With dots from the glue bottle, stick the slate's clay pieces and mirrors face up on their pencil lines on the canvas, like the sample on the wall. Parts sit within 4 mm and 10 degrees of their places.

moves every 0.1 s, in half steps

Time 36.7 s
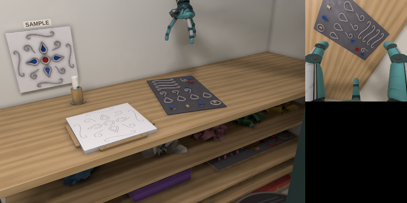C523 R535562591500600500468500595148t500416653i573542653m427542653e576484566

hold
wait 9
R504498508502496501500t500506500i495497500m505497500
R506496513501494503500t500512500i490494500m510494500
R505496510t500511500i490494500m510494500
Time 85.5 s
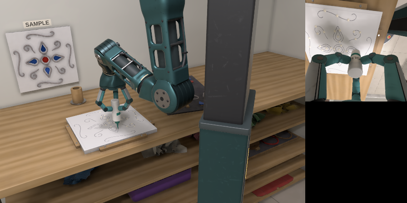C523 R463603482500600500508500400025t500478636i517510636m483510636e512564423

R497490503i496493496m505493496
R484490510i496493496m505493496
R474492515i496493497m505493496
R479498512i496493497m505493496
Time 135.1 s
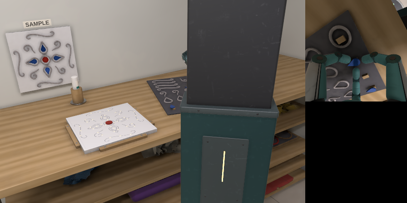C523 R549625535500600500429500429029t500478636i520511636m480511636e561583463

Rt500505500i496498500m504498500
Rt500504500i496498500m504498500
Rt500503500i496498500m504498500
Rt500503500i496498500m504498500
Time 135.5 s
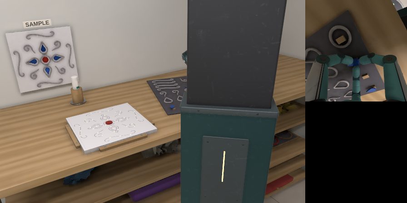C523 R549625535500600500429500429018t500483636i515509636m485509636e561583463

Rt500504500i496498500m504497500
Rt500504500i496498500m504497500
Rt500501499i497499498m503498498
Rt500502497i495497496m505497496
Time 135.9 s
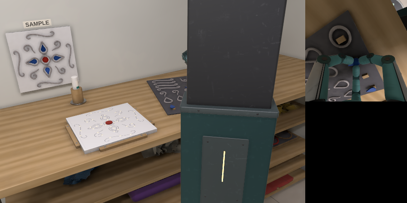C523 R549624535500600500429500429017t500484637i514508637m485508638e561583463

Rm505497495
hold
hold
R500488500
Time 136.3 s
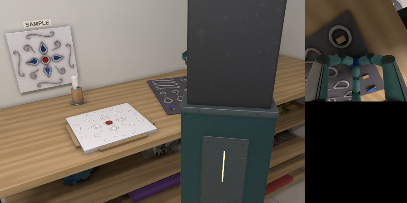C523 R549624535500600499429500429017t500483636i514508637m486508637e561583463

R496478501500498500500
R473472500502494501500
R446472497500490500500
R418480495500484500500
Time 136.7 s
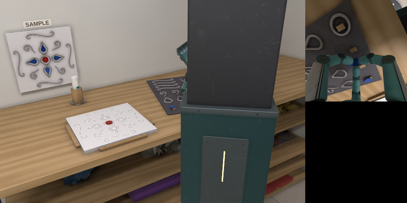C523 R541618535500600500433500426017t500483636i514508637m486508637e560584466

R396490490500480500500
R383498485498482499500
R379500484497484501500
R378500480499486502500
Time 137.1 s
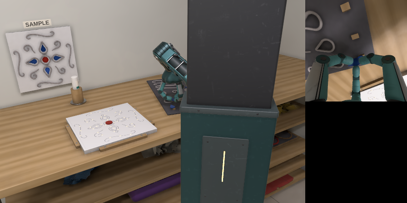C523 R516618532501600500444501417017t500483636i514508637m486508637e553583475

R380500476499488502500
R378500473499490502500
R380500470
R381500464
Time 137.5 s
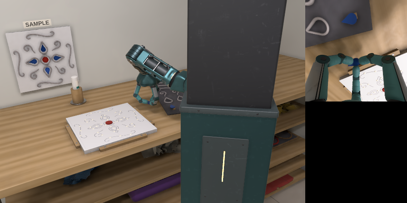C523 R489618526501600500449501414017t500483636i514508637m486508637e538580481

R384500463
R385500459
R388500456499502502500
R392500450499506502500
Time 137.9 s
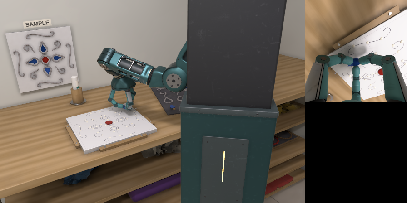C523 R464618516501600500448501415017t500483636i514508637m486508637e519573482

R401500449499508502500
R418506455499506502500
R440512466499504502500
R464516480
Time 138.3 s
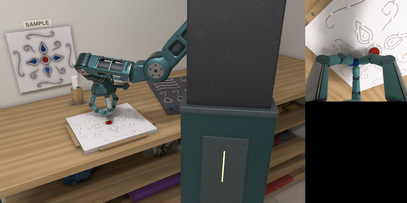C523 R448620508500600501444501417017t500483636i514508637m486508637e503563480

R484516491
R495510496
R501504498500502500500
hold
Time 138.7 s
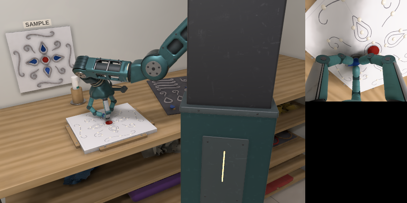C523 R447622507500600500443500418017t500483636i514508637m486508637e501561480

R500500500
hold
hold
R500504500500502500500
R500510500
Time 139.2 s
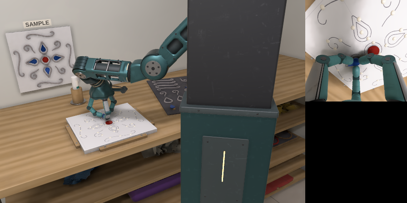C523 R446623507500600500442500418017t500483636i514508637m486508637e501561480

R498512499500502500500
R500510500
R500504500
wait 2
R500500500
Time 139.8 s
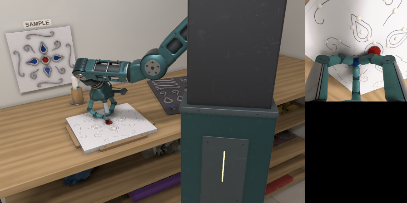C523 R446624507500600500442500419017t500483636i514508637m486508637e501560480

R500498500
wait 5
R500498500
hold
hold
hold
hold
Rt500501500i497498498m502498499
Rt500500499i499500500m501500500
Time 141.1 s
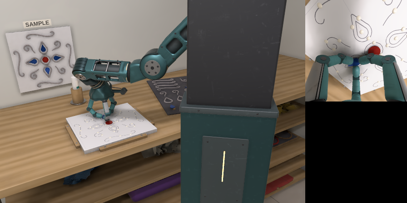C523 R446624507500600500442500419017t500483637i514508637m486508637e501560480

Rt500499500i501501500m499501500
Rt500498500i502501500m498501500
Rt500497500i503502500m497502500
Rt500492500i507504500m493504500
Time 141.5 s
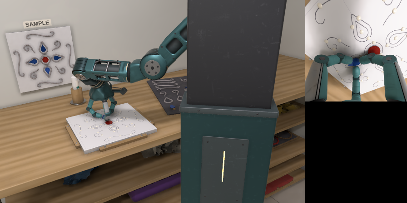C523 R446624507500600500442500419022t500480636i516509637m483510637e501560480

Rt500488501i511506500m489506500
Rt500489502i510506500m490506500
Rt500493501
Rt500497500
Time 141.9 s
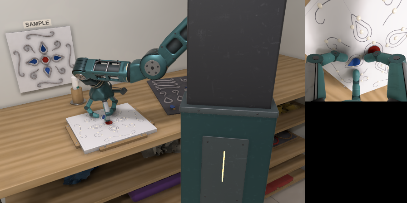C523 R446624507500600500442500419046t500468638i527515637m473516637e501560480

Rt500499499
Rt500500499
R502492501
R502482501
R512478508500494500500
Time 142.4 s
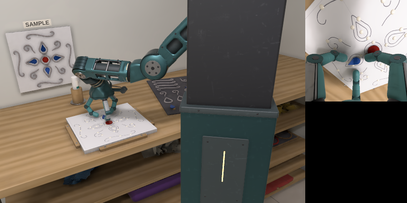C523 R446622507500600500442500419047t500468637i527516637m472516637e501561480

R533482521498486499500
R557488539498476499500
R579494555500466500500
R593498564500462500500
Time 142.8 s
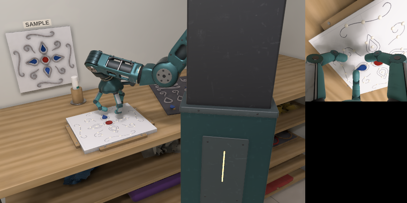C523 R458619515500600500457500410047t500468637i527516637m472516637e513570482

R598498567500460500500
R598498567502460501500
R598500567502462501500
R598502567500464500500
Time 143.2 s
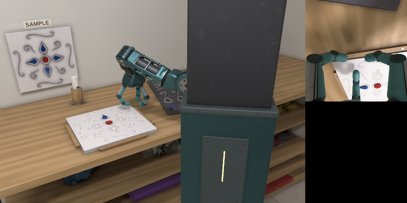C523 R479619529500600500485500401047t500468637i527516637m472516637e533579482

R600500568500466500500
R596500567501466498500
R593500564503468499500
R585504557502472501500
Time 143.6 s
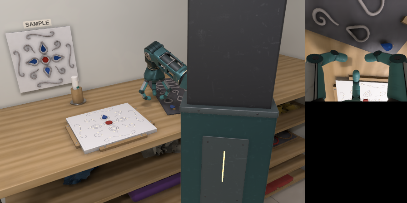C523 R501619544500600499511499401047t500468637i527516637m472516637e546582481

R569510547500478500500
R548514534501484498500
R525516519
R511514506503496499500
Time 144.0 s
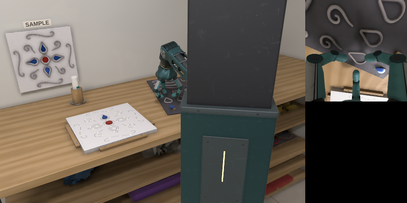C523 R512621551500600499523499403047t500468637i527516637m472516637e550582481

R504508501
R500502500500500500500
hold
hold
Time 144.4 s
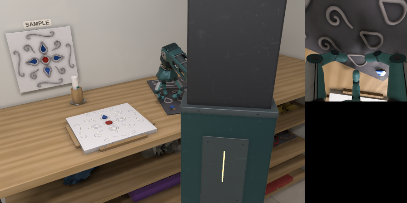C523 R512622551500600500523500403047t500468637i527516637m472516637e551582481

R501510498
R501520498
R501520498
R500512500
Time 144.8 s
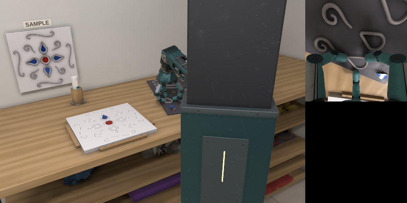C523 R512626551500600500523500403047t500468637i527516637m472516637e551583480

R500506500
hold
hold
hold
Rt500504500i495497500m504498500
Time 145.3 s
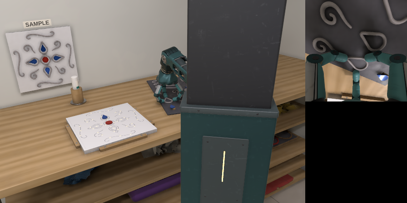C523 R512626551500600500523500403047t500468637i527516637m472516637e551583480

hold
Rm505497500
Rt500502499i498499498m502499498
Rt500505497i495497496m505497496
hold
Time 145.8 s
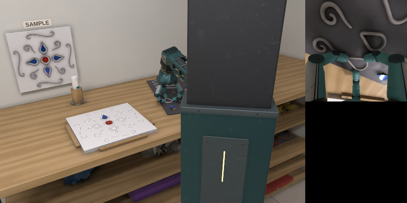C523 R512626551500600500523500403043t500470637i525515637m474515637e551583480

hold
Rm505497498
hold
hold
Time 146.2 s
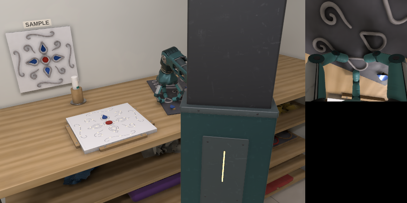C523 R512626551500600500523500403043t500470637i525515637m473515637e551583480

R500488500
R496476499
R480466489500498500500
R462462475500494500500
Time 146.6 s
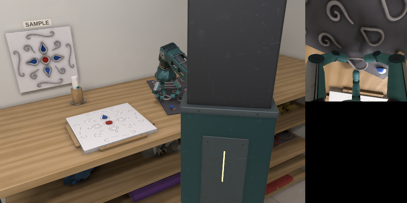C523 R509621550500600500524500403043t500470637i525515637m473515637e550582481

R436472458500488500500
R415486445500482500500
R402496439500482500500
R397500435498482499500
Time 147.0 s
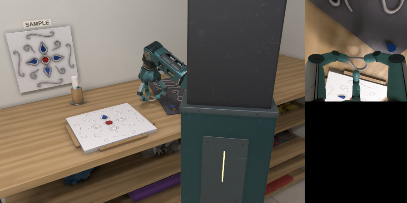C523 R490618538500600500536500407043t500470637i525515637m473515637e546582481

R397500433497484501500
R397500435499486502500
R399500436499486502500
R399500434499488502500
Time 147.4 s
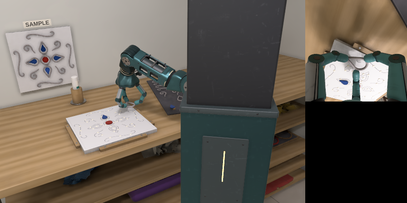C523 R468618523500600500546500411043t500470637i525515637m473515637e535580481

R403500437500490500500
R408500441500492500500
R421506451499494502500
R441512462499496502500
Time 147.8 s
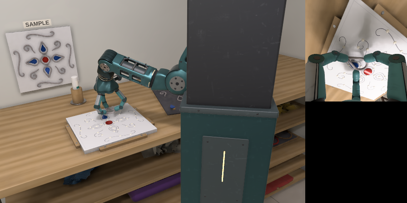C523 R449619512501600500551500414043t500470637i525515637m473515637e521575480

R464514476
R483514488499498502500
R495510496
hold
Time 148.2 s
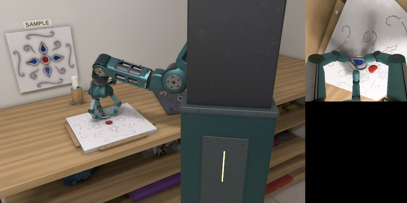C523 R445622509500600500552500415043t500470637i525515637m473515637e518573479

hold
Ri495498498
hold
R499506502500504500500
R501512503500506500500
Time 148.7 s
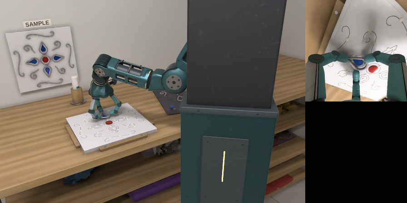C523 R445622509500600500551500414043t500470637i525515637m474515637e518573479

R500512500
R500510500
hold
hold
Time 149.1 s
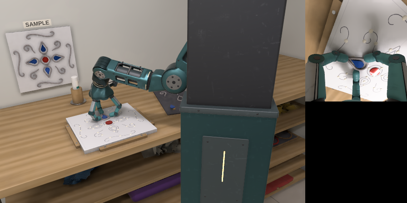C523 R445624509500600500550500413043t500470637i526515637m473515637e518573479

hold
R500500500
R500498500
hold
R500498500
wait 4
Ri495498498m506497497
R500498500i495498498m506497497
Ri495499498m506497497
Ri495499498m506497497
Ri495499498m506497497
Ri495499498m506497497
Ri495499498m506497497
Rt500503498i496499499m504498498
Rt500501500i499500500m502499500
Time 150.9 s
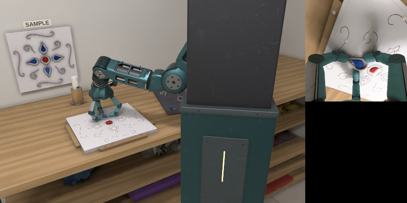C523 R445624510500600500550500413043t500470637i526515637m473515637e518573479

Rt500499500i501500500m499500500
Rt500498500i501501500m499501500
Rt500497500i502501500m498501501
Rt500497501i503502501m498501501
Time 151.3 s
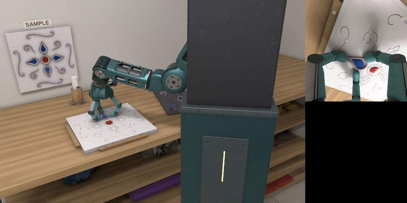C523 R445624510500600500550500413046t500469637i527515637m473516637e518573479

hold
hold
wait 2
R503498499
R502486501
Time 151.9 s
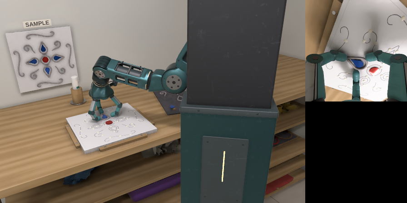C523 R446623509500600500550500413050t500467638i529517638m471517638e518573479

R500478500
R498482499
hold
hold
hold
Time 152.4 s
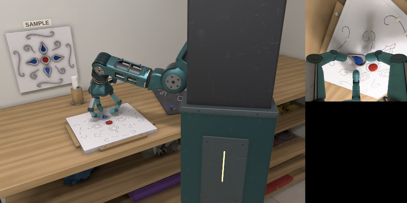C523 R445620509500600500550500413050t500467638i529517638m471517638e518573479

R508500509500504500500t500506499i495497499m505497499
R517498518500510500500t500512499i490494499m509495499
R531496533500520500500m509495499
R542496547500528500500i495497499m505497499
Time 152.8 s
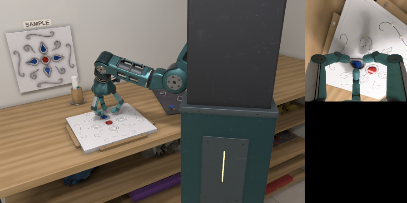C523 R449620513500600500543500410032t500477637i521512637m478513637e519574480

R556494566500538500500t500505500i495497500m505497500
R567496578500548500500t500500499i498499499m501499499
R574496585501552498500t500501498i496498497m504498497
R575496587501554498500t500501500i498499500m502499500
